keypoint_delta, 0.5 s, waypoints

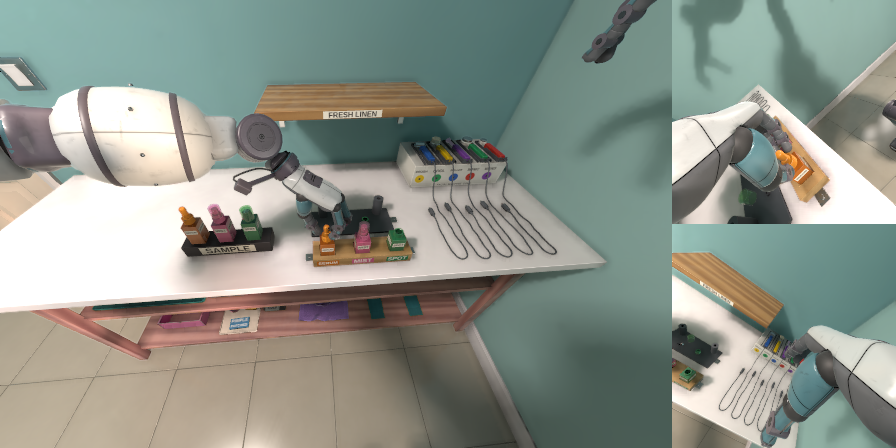R 422 56 371, 0 100 0, -10 0 100, 119, tips 21 -14 152, 30 130 154, 6 130 155. L -28 408 385, 6 100 2, -99 6 15, 21, tips 22 -38 153, 34 -79 154, 9 -80 154. Base. Head -5 45. Camera 519, 0 71 70, 100 0 0

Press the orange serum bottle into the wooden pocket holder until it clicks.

R500500499501500501500500501i500500500m500500500 L511515501460500483516503506t500514501i500486501m500487501 B500500500
